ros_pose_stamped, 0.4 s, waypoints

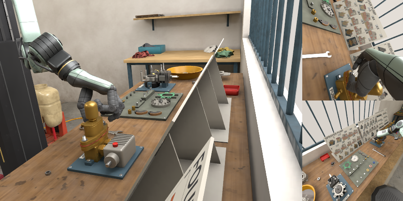R 591 -315 86, 21 -31 -93, 87 50 3, 10, tips 22 36 129, 23 77 131, 8 53 89, -13 48 79. Base. Camera 936 -872 363, -32 89 -32, 95 31 -7
pose: {position: {x: 0.5909, y: -0.3148, z: 0.0863}, orientation: {x: 0.494, y: 0.849, z: -0.083, w: 0.170}}
gripper: {position: 0.0101}
thumb: {thumb_x: 0.0219, thumb_y: 0.0357, thumb_z: 0.1289}
index: {index_x: 0.0235, index_y: 0.0772, index_z: 0.1307}
middle: {middle_x: 0.0076, middle_y: 0.0526, middle_z: 0.0886}
ring: {ring_x: -0.0134, ring_y: 0.0484, ring_z: 0.0791}
base: {forward: 0.0000, left: 0.0000, turn_left: 0.000}

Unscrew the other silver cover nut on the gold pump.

pose: {position: {x: 0.5921, y: -0.3160, z: 0.1031}, orientation: {x: 0.494, y: 0.849, z: -0.083, w: 0.170}}
gripper: {position: 0.0104}
thumb: {thumb_x: 0.0220, thumb_y: 0.0359, thumb_z: 0.1289}
index: {index_x: 0.0236, index_y: 0.0766, index_z: 0.1306}
middle: {middle_x: 0.0075, middle_y: 0.0528, middle_z: 0.0889}
ring: {ring_x: -0.0134, ring_y: 0.0484, ring_z: 0.0789}
base: {forward: 0.0001, left: 0.0000, turn_left: 0.000}
